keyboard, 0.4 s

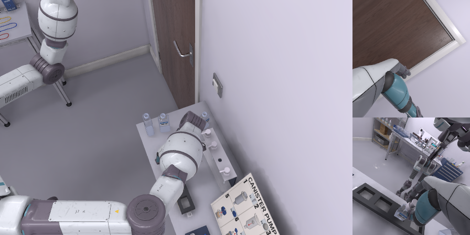R -89 1339 565, 0 100 -1, -92 -1 -39, 16, tips 19 40 152, 35 78 155, 8 74 152. L -186 689 976, 86 0 -52, -52 2 -86, 119, tips 21 14 152, 30 -130 154, 6 -130 154. Camera 1458, -4 86 51, 100 5 0

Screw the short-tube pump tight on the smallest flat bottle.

R> d1 r1 s1 e47 x14 thumb 0 -7 5 index 0 4 2 middle 1 5 3
